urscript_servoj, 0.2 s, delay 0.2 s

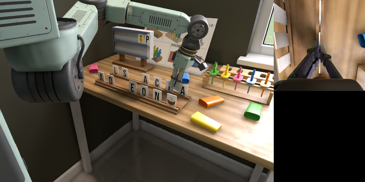R joints -51 106 98 104 83 92 26, 708 56 58, -6 25 -97, 97 23 0, 2. Torso joints 604. Camera 123 -398 426, 56 68 -48, 76 -65 -2
servoj([-0.8907, 1.8469, 1.7039, 1.8193, 1.4438, 1.6134, 0.4482])
rq_move(250)
set_torso([0.604])

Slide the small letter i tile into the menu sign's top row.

servoj([-0.8948, 1.8651, 1.6830, 1.8153, 1.4226, 1.6294, 0.4561])
rq_move(255)
